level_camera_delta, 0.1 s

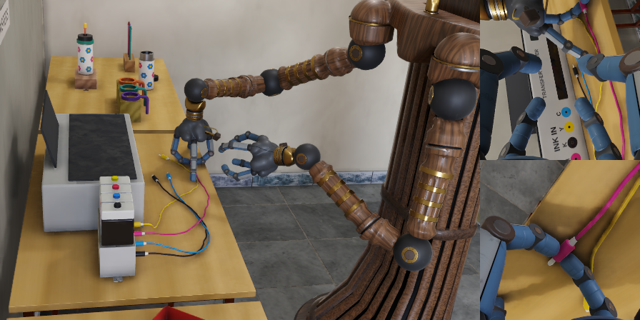R -92 959 2065, 0 100 0, -99 0 -11, 9, tips 0 -14 162, 139 0 163, 0 14 162, -139 0 163. L 41 834 1887, -82 28 50, 54 68 50, 66, tips 0 43 179, 43 0 179, 0 -42 179, -43 0 179. Base. Camera 959, 4 41 91, 100 -9 0

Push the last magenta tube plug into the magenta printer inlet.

R500494500500500500491t500503498i493500505m500494496r508500506 L500500500500500500501t500500500i500500500m500500500r500500500 B500500500
